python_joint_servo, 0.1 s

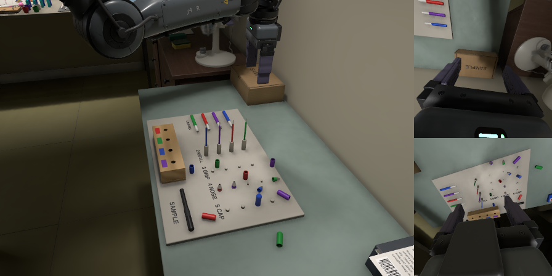R joints 12 -6 -25 87 -2 -100 28, 462 -37 1086, 0 0 -100, 0 -100 0, 94. L joints 14 6 19 85 7 -101 -27, 485 427 1093, 0 0 -100, 0 100 0, 94. Torso joints 742. Base. Camera 214 -732 1409, 13 79 -60, 99 -16 0
right.servo_j([0.211, -0.107, -0.438, 1.512, -0.036, -1.749, 0.485])
right.gripper.move(0.094)
left.servo_j([0.244, 0.111, 0.338, 1.490, 0.120, -1.757, -0.472])
left.gripper.move(0.094)
torso.move(0.742)
base.move(0.000, 0.000, 0.000)

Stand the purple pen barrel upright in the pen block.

right.servo_j([0.212, -0.108, -0.437, 1.511, -0.036, -1.748, 0.485])
left.servo_j([0.245, 0.112, 0.337, 1.488, 0.120, -1.757, -0.472])
base.move(0.003, -0.006, 0.014)
